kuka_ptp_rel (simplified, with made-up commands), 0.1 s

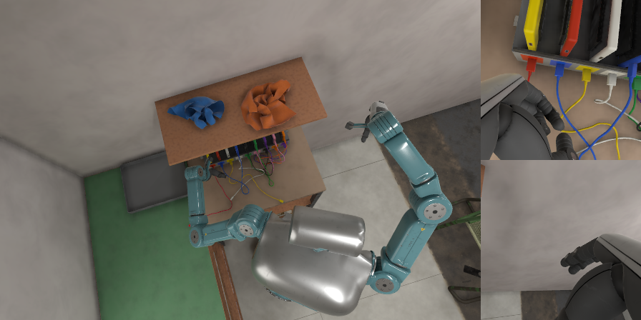R joints 136 6 -80 61 -90 102 -125, 473 -23 654, 0 0 -100, 100 0 0, 96, tips 15 -12 123, 21 106 124, 4 106 125. L joints -31 35 49 104 72 -89 63, 245 487 122, 22 -80 -56, -24 -60 76, 0, tips 18 -35 105, 19 -57 107, 6 -44 73. Torso joints 407. Base. Camera -89 114 1653, 27 21 -94, 39 -92 -9

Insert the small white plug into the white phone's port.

L: PTP_REL {A1 -1.54, A2 -0.42, A3 0.80, A4 1.55, A5 -0.28, A6 1.42, A7 -6.26}
L: GRIP(2.2)
